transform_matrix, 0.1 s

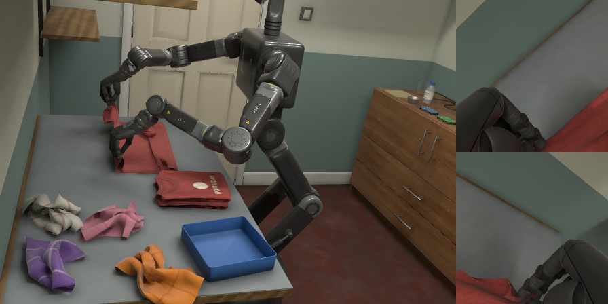R 579 -153 125, 0 0 -100, 98 -19 0, 0, tips 14 40 123, 22 50 126, 6 51 126, -13 47 122, -27 49 109. L 545 208 63, 9 0 -100, -100 -1 -9, 0, tips 12 -47 122, 21 -47 125, 2 -51 127, -13 -47 121, -28 -49 110. Base. Camera 608 1755 784, -26 -88 -40, -97 22 13
right matrix: 0.191 0.982 0.000 0.579 0.982 -0.191 -0.002 -0.153 -0.002 0.000 -1.000 0.125; gripper: 0.000; thumb: 0.014 0.040 0.123; index: 0.022 0.050 0.126; middle: 0.006 0.051 0.126; ring: -0.013 0.047 0.122; little: -0.027 0.049 0.109
left matrix: 0.007 -0.996 0.089 0.545 -1.000 -0.006 0.004 0.208 -0.003 -0.089 -0.996 0.063; gripper: 0.000; thumb: 0.012 -0.047 0.122; index: 0.021 -0.047 0.125; middle: 0.002 -0.051 0.127; ring: -0.013 -0.047 0.121; little: -0.028 -0.049 0.110
base: 0.000 0.000 0.000

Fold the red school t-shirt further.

right matrix: 0.148 0.989 -0.001 0.570 0.989 -0.148 -0.002 -0.153 -0.002 0.000 -1.000 0.129; thumb: 0.020 0.075 0.103; index: 0.019 0.027 0.113; middle: 0.005 0.039 0.119; ring: -0.013 0.048 0.122
left thumb: 0.020 -0.081 0.102; index: 0.018 -0.028 0.114; middle: 0.005 -0.035 0.119; ring: -0.013 -0.047 0.122
